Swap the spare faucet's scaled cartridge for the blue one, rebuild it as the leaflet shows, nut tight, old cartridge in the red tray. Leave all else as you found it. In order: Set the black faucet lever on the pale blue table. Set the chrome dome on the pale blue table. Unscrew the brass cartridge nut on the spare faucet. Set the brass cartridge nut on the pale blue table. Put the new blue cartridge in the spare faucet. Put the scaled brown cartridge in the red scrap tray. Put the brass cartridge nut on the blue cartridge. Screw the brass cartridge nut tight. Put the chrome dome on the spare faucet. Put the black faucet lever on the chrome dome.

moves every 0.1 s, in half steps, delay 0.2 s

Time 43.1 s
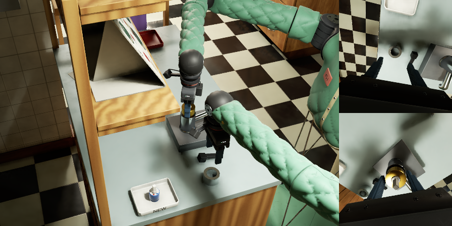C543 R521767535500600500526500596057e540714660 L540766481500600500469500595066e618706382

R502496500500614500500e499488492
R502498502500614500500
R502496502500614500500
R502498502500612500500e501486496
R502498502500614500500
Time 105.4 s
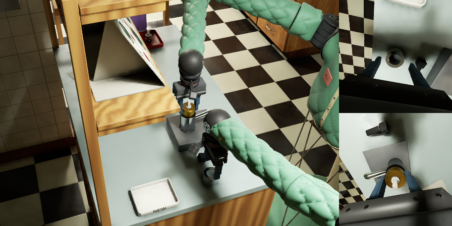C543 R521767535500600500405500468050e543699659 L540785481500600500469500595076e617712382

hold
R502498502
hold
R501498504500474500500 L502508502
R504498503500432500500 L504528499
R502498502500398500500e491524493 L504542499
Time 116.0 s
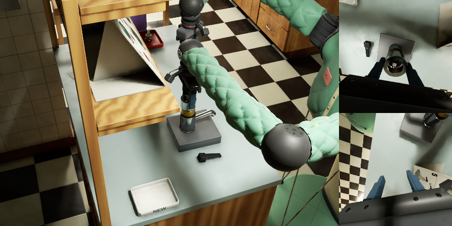C543 R522745594500600500438500422059e572702709 L521758535500600500469500595056e578693423

hold
hold
R505496497 L505496497
R505496495
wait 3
L502500498
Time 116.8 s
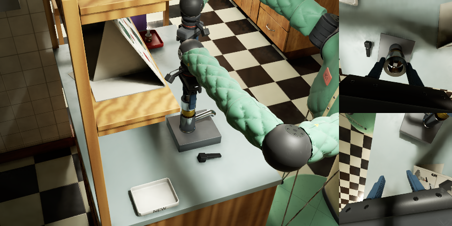C543 R522745593500600500438500422059e572702708 L521757535500600500469500595056e579693423

L502504498
L503508496
L502508498
L502508498
L502508498
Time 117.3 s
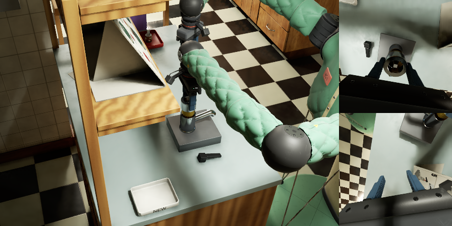C543 R522745593500600500438500422059e572702708 L521759535500600500469500595056e578693423

L504508499
L504508499
L502510498e493508505
L502510498
L502508498
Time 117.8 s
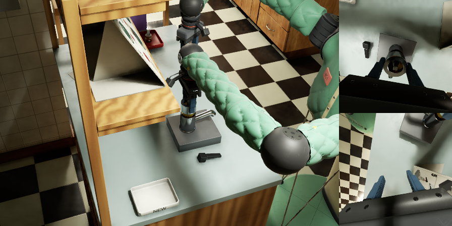C543 R522745593500600500438500422059e572702708 L521762535500600500469500595056e578695422

L502508498
L502508498
L504510499
L504510499
L502508498
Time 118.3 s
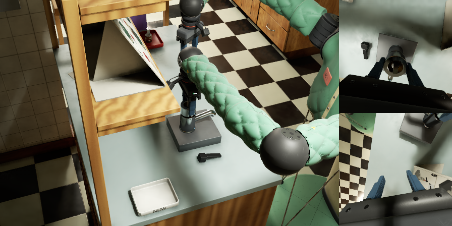C543 R522745593500600500438500422059e572702708 L521765535500600500469500595056e578696423

L502504498
L502500498
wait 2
L502500498500500500512
L502498498
hold
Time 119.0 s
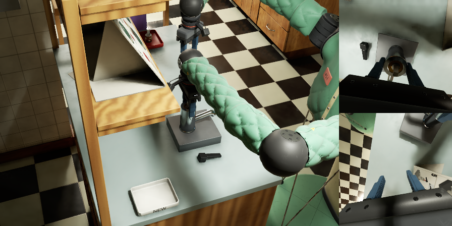C543 R522745593500600500438500422059e572702708 L521766535500600500469500595056e577697422

L502492498
L502470498
L502446498
L504424499e505470509
L507418493500500502500e509464505
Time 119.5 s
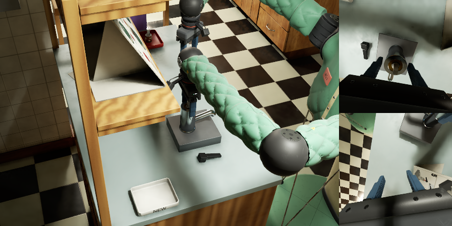C543 R522745593500600500438500422059e572702708 L521763535500600500469500595068e578696422

L515436464497500508500
L528468431496500516478
L536502406495500520500
L539524396493500521500e564514422
L538544404493500521500e560522430
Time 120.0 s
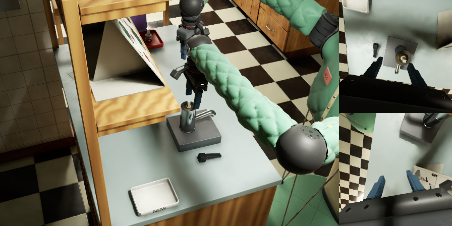C543 R522745593500600500438500422059e572702708 L524750526492600498469500595068e585688417

L534558418493500519500e551534439
L527582435494500513500e533548450
L519594454497500510500e514552470
L512602473497500506500e499554482
L506600489e484554496
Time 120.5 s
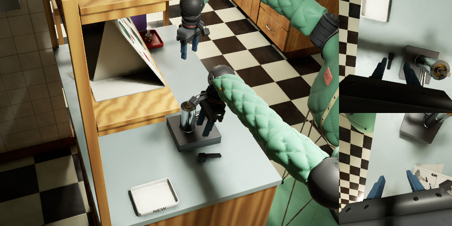C543 R522745593500600500438500422059e572702708 L532765504477597492469500595046e601694398

L505580497e479544505
L502556500
L504526499
L502508498
hold
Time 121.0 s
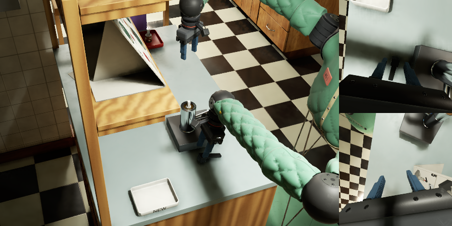C543 R522745593500600500438500422059e572702708 L533787502475596491469501595046e600705395

hold
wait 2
L502498500
L502498502
hold
hold
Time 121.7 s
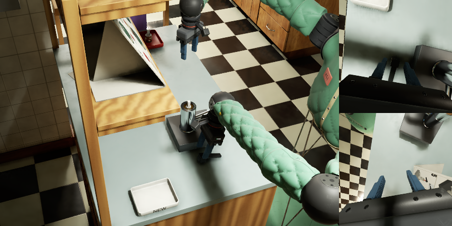C543 R522745593500600500438500422059e572702708 L533787502475596491469501595046e599706395

hold
L502516498
L502536498
L502546498
L502540500e487522504
L502524500
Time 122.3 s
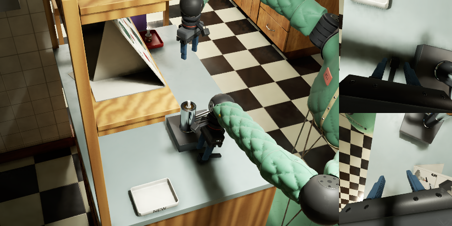C543 R522745593500600500438500422059e572702708 L533791502475597491469501595046e598708395

hold
L504498499
L504498499502500500466
hold
hold
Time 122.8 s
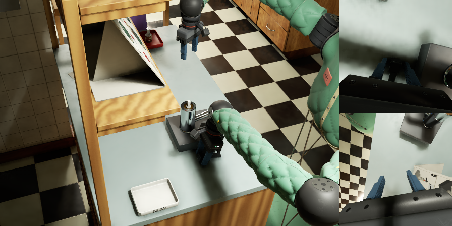C543 R522745593500600500438500422059e572702708 L533797502475596491469501595046e597711396

hold
hold
hold
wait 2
L502472500
L502444500500500498500
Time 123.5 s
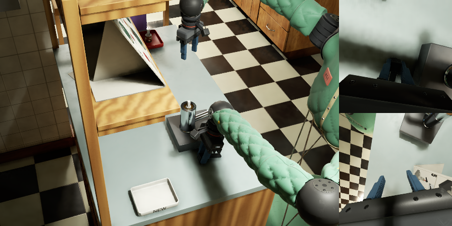C543 R522745593500600500438500422059e572702708 L533797502475597492469500595025e597711395

L504414501501500494500e508462501
L506400499501500492500e512452502
L504386501503500492500e512454504
L504386501503500492500e512458504
L501386508503500492500e502458512
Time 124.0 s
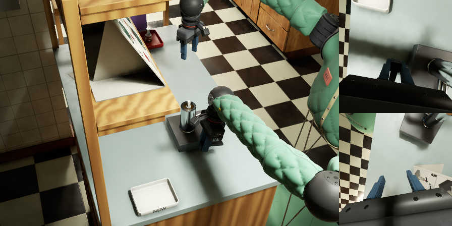C543 R522745593500600500438500422059e572702708 L534779502479597493469500595025e600703395

L495388518501500490500e491458523
L489392535502500488500e474456539
L483400550504500488500e462458551
L474418571504500488500e444466567
L468436584504500488500e434474578
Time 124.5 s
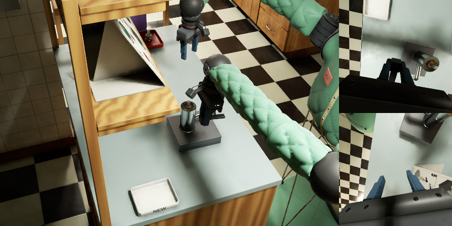C543 R522745593500600500438500422059e572702708 L532750508487599496469500595025e601691399

L464456594504500488500e427482589
L465470592506500489500e429490587
L471482573503500492500
L481488552503500494500
L492494525
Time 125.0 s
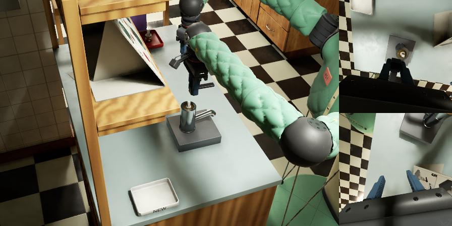C543 R522745593500600500438500422059e572702708 L523737530498600499469501595025e587682418

hold
hold
hold
L502514500
L502534500
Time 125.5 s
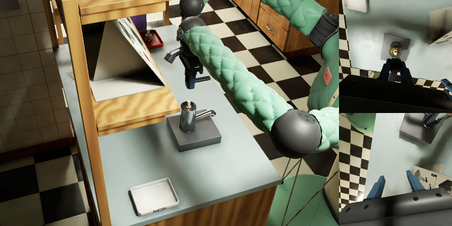C543 R522745593500600500438500422059e572702708 L521737535500600500469500595025e582682424

L502554498
L503562496e486534500
L503554496e488528502
L502536498
L504520499
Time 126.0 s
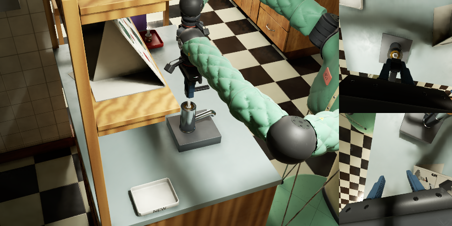C543 R522745593500600500438500422059e572702708 L521749535500600500469501595025e580687424

L504508499
hold
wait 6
L503498496
L503502496
L502506498
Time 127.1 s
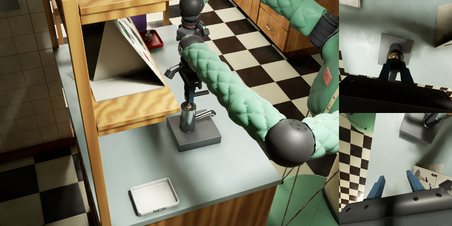C543 R522745593500600500438500422059e572702708 L521753535500600500469500595025e580689423

L502506498
L502506498
L504506499
L504506499
L502506498
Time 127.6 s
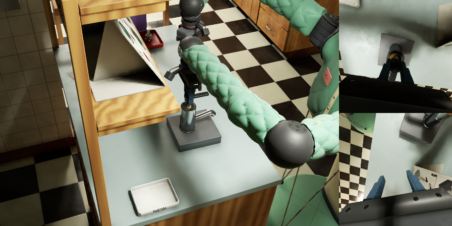C543 R522745593500600500438500422059e572702708 L521755535500600500469500595025e579690423

L502508498
L502508498
L504506499
L504506499
L502506498
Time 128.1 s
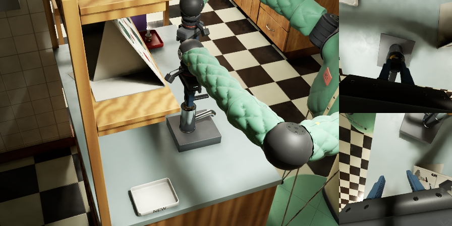C543 R522745593500600500438500422059e572702708 L521757535500600500469500595025e579691423

hold
hold
L502500498500500500512
hold
hold
L502494498500500500536
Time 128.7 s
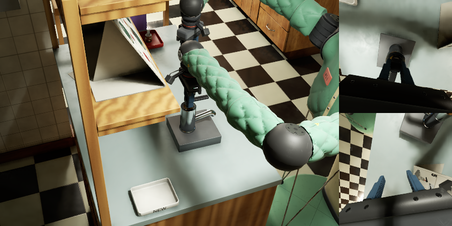C543 R522745593500600500438500422059e572702708 L521758535500600500469500595025e579692423

L504472499
L504448499e501482506
L509426495e510470503
L516416486e515472496
L540430463e531482470
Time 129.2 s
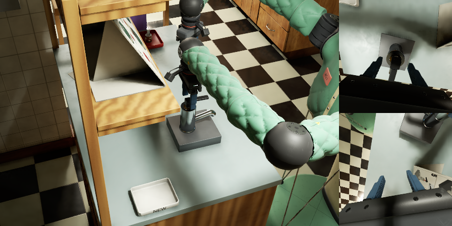C543 R522745593500600500438500422059e572702708 L521754535500600500469500595070e580690423

L563452440e546490446
L577472428e556500433
L575480430e556506435
L560488446e544510450
L544492462e529510466
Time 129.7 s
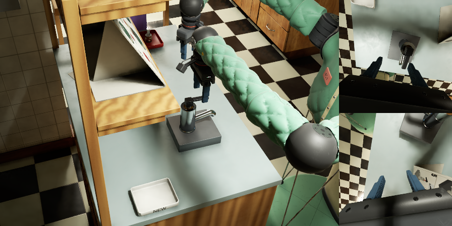C543 R522745593500600500438500422059e572702708 L532739524500600500469500595070e591684412

L523496481
hold
L504498499500500500500
hold
hold
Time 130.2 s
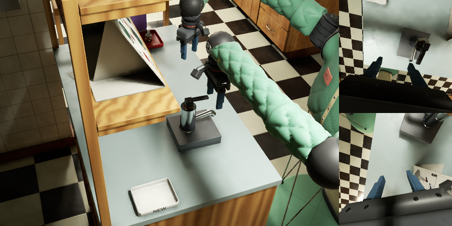C543 R522745593500600500438500422059e572702708 L541738516500600500469500595070e599684404

hold
hold
hold
hold
hold
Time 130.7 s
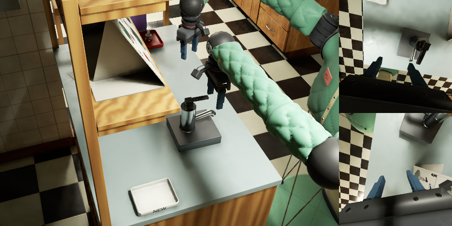C543 R522745593500600500438500422059e572702708 L541738516500600500469500595070e599684403

hold
hold
hold
hold
hold
